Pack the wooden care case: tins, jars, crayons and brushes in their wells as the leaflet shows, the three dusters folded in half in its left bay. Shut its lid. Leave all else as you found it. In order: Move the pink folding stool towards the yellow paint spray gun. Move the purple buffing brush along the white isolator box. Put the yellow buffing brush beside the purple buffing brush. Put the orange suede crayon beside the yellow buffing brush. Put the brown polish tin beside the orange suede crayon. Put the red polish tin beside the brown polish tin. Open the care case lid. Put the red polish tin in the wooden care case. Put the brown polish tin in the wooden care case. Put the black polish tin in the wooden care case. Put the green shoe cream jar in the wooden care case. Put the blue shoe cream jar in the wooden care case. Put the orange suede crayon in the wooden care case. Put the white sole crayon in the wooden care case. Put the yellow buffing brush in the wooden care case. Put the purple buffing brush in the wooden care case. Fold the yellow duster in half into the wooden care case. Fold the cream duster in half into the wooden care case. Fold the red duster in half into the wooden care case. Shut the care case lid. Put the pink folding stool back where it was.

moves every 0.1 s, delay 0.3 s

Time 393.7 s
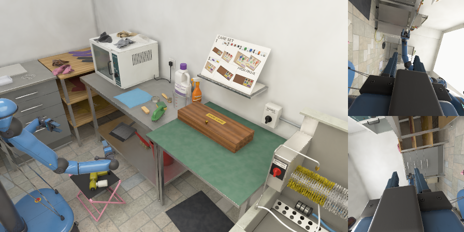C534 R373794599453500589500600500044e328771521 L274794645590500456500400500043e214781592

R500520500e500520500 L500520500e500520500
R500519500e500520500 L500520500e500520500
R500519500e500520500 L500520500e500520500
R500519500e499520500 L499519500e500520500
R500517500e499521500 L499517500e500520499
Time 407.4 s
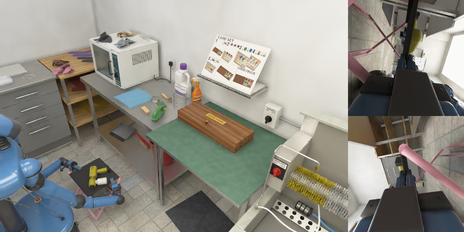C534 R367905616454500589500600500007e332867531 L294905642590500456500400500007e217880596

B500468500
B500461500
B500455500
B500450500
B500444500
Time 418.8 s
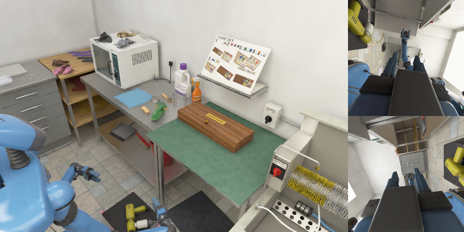C534 R468834508453500588500600500044e422813430 L369833554590500456500400500044e307823501

R500479500e500480500 L500480500e500480500
R500481500e500480500 L500481500e500480500
R500480500e500480500 L500480500e500480500
R500479500e499480500 L499479500e500480500
R500480500e500480500 L499479500e500480500
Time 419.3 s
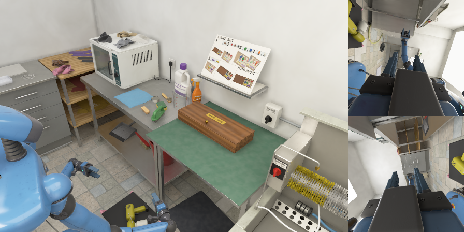C534 R468822508453500588500600500044e422802430 L369822554590500456500400500044e307812501

R500480500e500480500 L500480500e500480500
R500480500e500480500 L500481500e500480500
R500480500e499480500 L500480500e500480500
R500481500e500480500 L500480500e500480500
R500483500e500480500 L500483500e500480500
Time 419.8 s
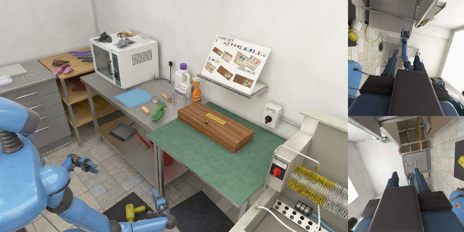C534 R468812508453500588500600500044e422791430 L368811554590500456500400500044e307801501

R500486500e501479500 L500486500e500480501
R500489500e501484500 L500489500e500485501
R500492500e500491500 L500493500e500491500
L500496500
hold
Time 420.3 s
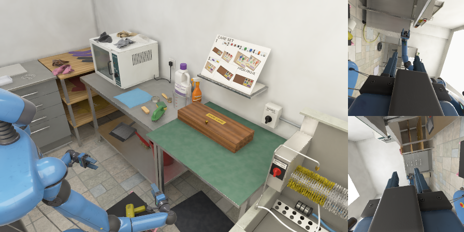C534 R468802508453500589500600500044e423780430 L369802554590500456500400500044e307790502

hold
hold
hold
hold
hold
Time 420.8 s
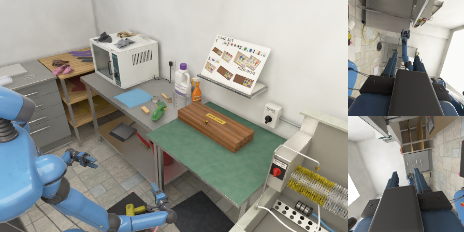C534 R468800509453500588500600500044e423777431 L369800554590500456500400500044e307788502

hold
hold
hold
hold
hold
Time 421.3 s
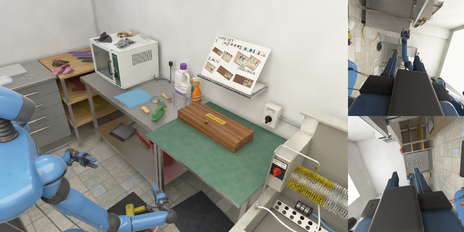C534 R468800508453500588500600500044e423777430 L369800554590500456500400500044e307788502

done
